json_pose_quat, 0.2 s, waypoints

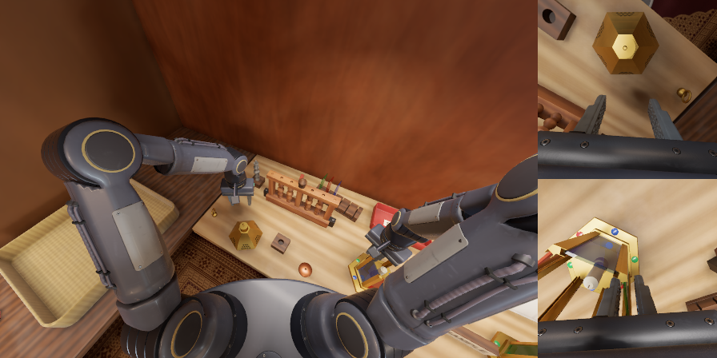R 255 -358 120, 0 0 -100, 84 54 0, 18. L 442 108 161, 0 0 -100, 0 100 0, 55. Base. Head 0 50. Camera 48 0 769, 64 0 -77, 0 -100 0
{"right": {"position": [0.255, -0.358, 0.120], "rotation": [0.002, -0.480, -0.877, 0.000], "gripper": 0.018}, "left": {"position": [0.442, 0.108, 0.161], "rotation": [0.002, 0.001, -1.000, -0.001], "gripper": 0.055}, "base": [0.000, 0.000, 0.000], "head": [0.000, 0.871]}

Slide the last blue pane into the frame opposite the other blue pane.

{}
